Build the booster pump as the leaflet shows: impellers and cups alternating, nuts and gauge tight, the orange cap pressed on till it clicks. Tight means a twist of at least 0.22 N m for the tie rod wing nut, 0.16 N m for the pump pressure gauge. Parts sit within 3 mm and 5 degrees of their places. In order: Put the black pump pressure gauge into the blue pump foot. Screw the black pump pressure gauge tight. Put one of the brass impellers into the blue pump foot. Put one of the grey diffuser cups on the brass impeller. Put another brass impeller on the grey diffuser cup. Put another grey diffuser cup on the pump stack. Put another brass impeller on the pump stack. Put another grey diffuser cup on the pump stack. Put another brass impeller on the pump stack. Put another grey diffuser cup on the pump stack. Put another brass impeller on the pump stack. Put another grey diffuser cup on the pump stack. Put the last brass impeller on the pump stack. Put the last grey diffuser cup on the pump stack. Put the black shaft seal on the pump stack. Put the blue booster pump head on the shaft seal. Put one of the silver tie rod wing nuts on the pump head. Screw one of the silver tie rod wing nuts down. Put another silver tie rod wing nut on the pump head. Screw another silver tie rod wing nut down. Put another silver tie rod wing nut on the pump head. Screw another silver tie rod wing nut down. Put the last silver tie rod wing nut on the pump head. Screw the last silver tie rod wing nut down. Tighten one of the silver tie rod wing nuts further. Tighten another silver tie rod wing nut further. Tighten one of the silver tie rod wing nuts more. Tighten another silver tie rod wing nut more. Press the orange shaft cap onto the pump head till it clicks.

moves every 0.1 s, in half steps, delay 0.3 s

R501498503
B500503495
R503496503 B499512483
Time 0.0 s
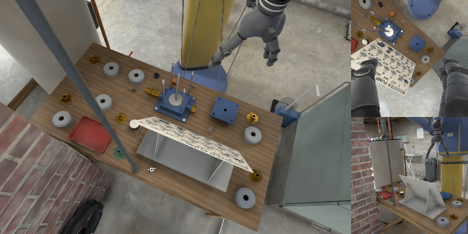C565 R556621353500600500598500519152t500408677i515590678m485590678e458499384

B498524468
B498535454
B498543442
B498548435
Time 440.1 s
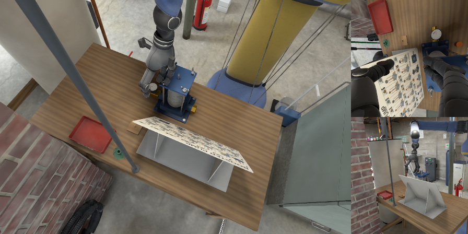C565 R489660353486597481558524578074t500450676i515542678m485550678e465536463

R502508511497532503500i500526499
R505508508497524503500i500528499m500495501
R508508507497518503500i500529499
R509508505497516503500i500530498
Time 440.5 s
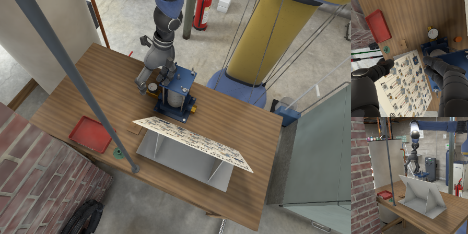C565 R487660355482597485574524563074t500450676i515542678m485550678e465536461

R509508505497516503500i500532498m500495501
R509508505499516504500i500533498m500494501
R508508507499520504500i500534497
R507508511499530504500i500535497e504502484
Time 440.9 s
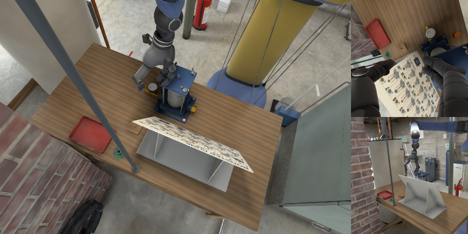C565 R487660356481597486579524556074t500450676i515542678m485550678e465536461

R506508513499536504500i500536497m500493501
R508508514499538504500i500538496
R508510514499538504500i500539496m500492500
R508510512498538506500i500541495
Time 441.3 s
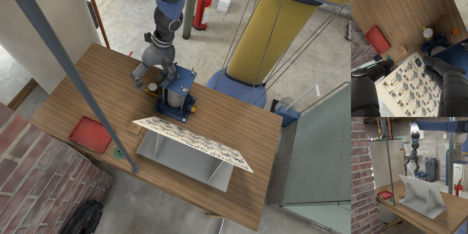C565 R486660357479597489586524545074t500450676i515542678m485550678e465536459

R511510511500532506500i500542495m500491500
R511510504500518504500i500543495
Ri500545494
Ri500546494m500490500
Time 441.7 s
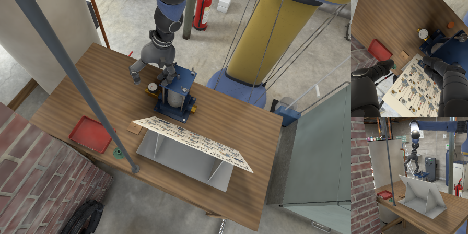C565 R485660360477597494594524523074t500450676i515542678m485551678e466537458

Ri500548494
R513510499500502504500i500549493m500489500
R516510497500494504500i500550493
R520510493498480506500i500551492e503500493
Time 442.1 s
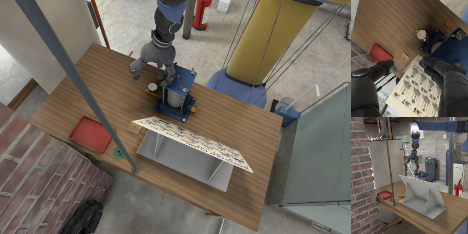C565 R484660361477597495596524518074t500450676i515542678m485551678e466537457

R524512488498464506500i500552492m500489500
R527512485499450504500
R532514484499440504500i500552492
R534512483496434505500i500551492e492512521
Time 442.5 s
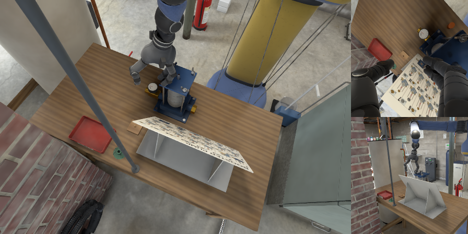C565 R485660359477597492592524531073t500450676i515543678m485548678e466536457

R536512484495434502500m500498499e493506525
R532504484495440502500i500530493m500503500
R521498491495450502500i500512497m500507500
R515486495493462502500i500501500m500508500
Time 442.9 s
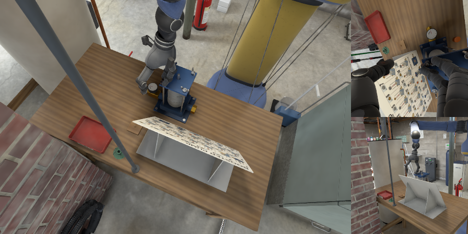C565 R490661355483597483566523571083t500450676i515572676m485540678e465536461

R513472500493474502500i500491503
R523466507496478500500i500467507m500503500
R540470509498474499500i500463506
R559480514500466500500i500471503e498490510
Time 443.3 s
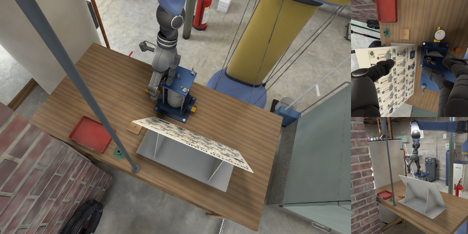C565 R494659352490597477537525589095t500450676i515590672m485546678e464536465

R574490519500456500500i500485500
R583496523500448500500i500494500
R586498528500446500500
R586498528501446498500
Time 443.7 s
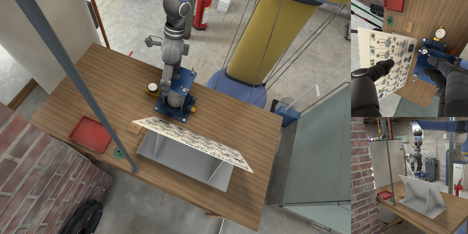C565 R504654355495596474515526595078t500450676i515553678m485548678e464533468

R583500529501448498500e501498498
R571504527501454498500
R556510521501464498500
R537518514500478500500
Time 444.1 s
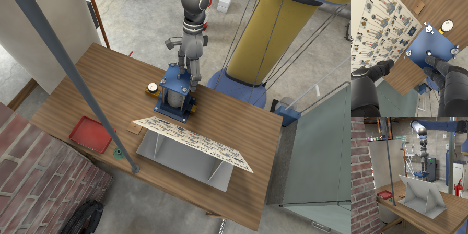C565 R522654360506596474476526593076t500450676i515549678m485548678e463533469

R519526507
R506526502501508498500
R496520499501522498500
R493522495499536497500
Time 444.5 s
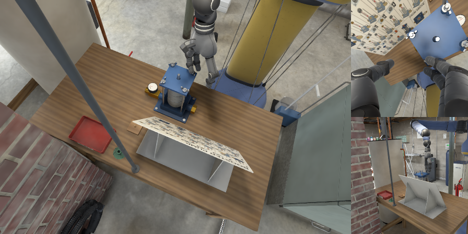C565 R532658364511597476455526585076t500450676i515549678m485548678e464533467

R488520493499550497500i500504503e499514497
R487516495496556499500i500506504e499510497
R486514497494554498500i500509504e497516503
R489514500494544498500i500512504e495518507
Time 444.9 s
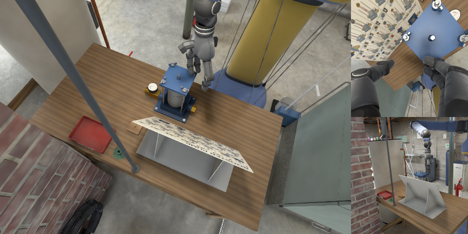C565 R530660364506597476473525593073t500450676i515543675m485548678e464535464

R494514500494530498500i500514504e498514506
R497514501494516498500i500516504e496516511
R501514503i500518504
Ri500520503
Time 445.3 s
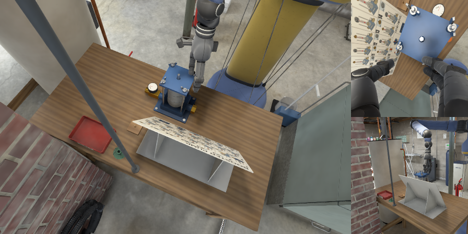C565 R527660363497597476506525597072t500450676i515540676m485548678e465534461

Ri500521503
Ri500523503
R499518504496510499500i500524502
R489520507496522499500i500526502
R484522509494528498500i500527502
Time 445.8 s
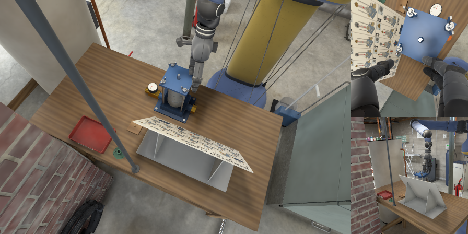C565 R526660363497597476510525596072t500450676i515541677m485548678e466534460

R483522511494532498500i500529502
R484522513496534500500i500531501
R484522513495534502500i500532501
R486522514495532502500i500535500
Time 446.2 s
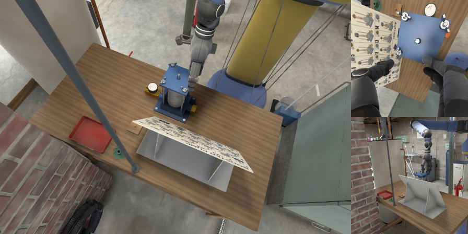C565 R524660363494597477526524594072t500450676i515541677m485548678e466534459

R487520517495532502500i500536500e497512501
R491520518495532502500i500538500e499510497
R493520519497532503500i500539499e500510494
R495520519497532503500i500540498e501514492
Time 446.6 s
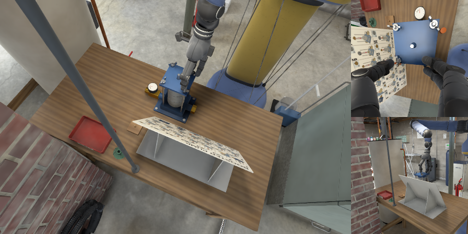C565 R521660364489597479548524584072t500450676i515540678m485548678e466535458

R497518520497534503500i500542497e502512490
R501518520496528505500i500543497
R504518517i500544496m500497501
R508518514i500545496m500496501
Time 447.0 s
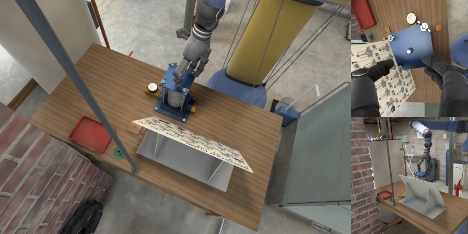C565 R518660365484597483567523570073t500450676i515541679m485551678e467533455

Ri500546495
Ri500548494m500495500
R510518512494498504500i500549493m500494500
R515520512494488504500i500550493
R519520512496472505500i500551492m500493500
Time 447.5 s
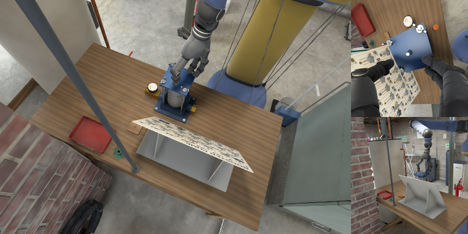C565 R517660366483597484572523565074t500450676i515541679m485552678e468533454

R526522510496454505500i500553492
R531522509495442502500i500554492m500495500e486520537
R531520508493436502500i500555492
R533518508494432500500
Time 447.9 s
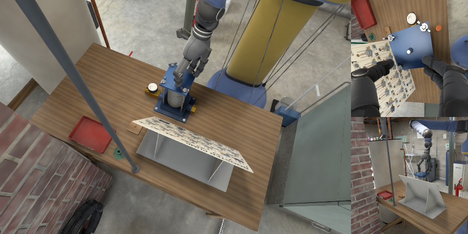C565 R519661365485597481561524576072t500450676i515540678m485548678e467534455

R534518511496432500500i500554492m500501500
R534514513496440499500m500503500e490516533
R529506515496454499500m500505500
R521494517497470497500m500506500
